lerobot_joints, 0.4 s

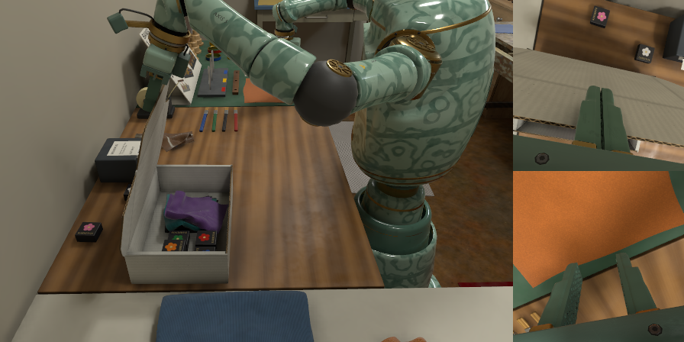R joints 93 76 -90 119 116 -102 -15, 418 -368 113, 0 -1 -100, -100 1 0, 35. L joints 118 65 -85 93 122 -115 77, 561 421 329, 37 8 -93, 21 -98 0, 0. Torso joints 267. Base. Camera 224 1051 648, 17 -81 -57, -98 -20 0
{"right_j1.pos": 93.1, "right_j2.pos": 76.5, "right_j3.pos": -90.2, "right_j4.pos": 118.7, "right_j5.pos": 116.1, "right_j6.pos": -102.0, "right_j7.pos": -14.9, "right_grip.pos": 32, "left_j1.pos": 117.9, "left_j2.pos": 65.0, "left_j3.pos": -84.5, "left_j4.pos": 92.7, "left_j5.pos": 122.1, "left_j6.pos": -114.7, "left_j7.pos": 76.9, "left_grip.pos": 0, "t1.pos": 267.3, "forward.pos": 0.0, "left.pos": 0.0, "turn_left.pos": 0.0}

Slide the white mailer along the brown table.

{"right_j1.pos": 92.8, "right_j2.pos": 76.3, "right_j3.pos": -90.4, "right_j4.pos": 118.6, "right_j5.pos": 115.7, "right_j6.pos": -101.6, "right_j7.pos": -15.1, "right_grip.pos": 32, "left_j1.pos": 118.9, "left_j2.pos": 66.7, "left_j3.pos": -86.1, "left_j4.pos": 95.9, "left_j5.pos": 123.9, "left_j6.pos": -115.6, "left_j7.pos": 79.0, "left_grip.pos": 5, "t1.pos": 269.5, "forward.pos": 0.0, "left.pos": -0.1, "turn_left.pos": 0.0}
